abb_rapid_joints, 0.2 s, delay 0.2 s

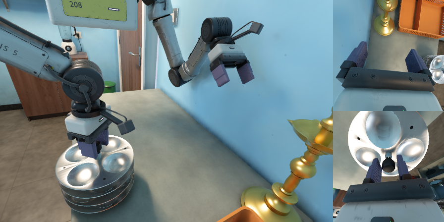R joints 84 21 -123 101 76 -57 -145, 447 -79 162, 0 0 -100, 77 -64 0, 39. L joints 9 20 3 129 18 -92 10, 490 317 326, 72 0 -70, 0 -100 0, 94. Torso joints 512. Camera 793 -79 448, -76 44 -48, 45 89 9
T_ROB_R: MoveAbsJ [84.4,21.1,-123.0,101.0,76.2,-57.3,-144.5], vmax, fine, tool0;
T_ROB_R: g_MoveTo 38.6;
T_ROB_L: MoveAbsJ [9.3,20.0,3.3,129.4,17.9,-92.1,10.1], vmax, fine, tool0;
T_ROB_L: g_MoveTo 94.0;
Set_torso [512.2];

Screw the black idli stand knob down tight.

T_ROB_R: MoveAbsJ [84.4,21.1,-123.0,101.0,76.1,-57.3,-144.3], vmax, fine, tool0;
T_ROB_R: g_MoveTo 0.0;
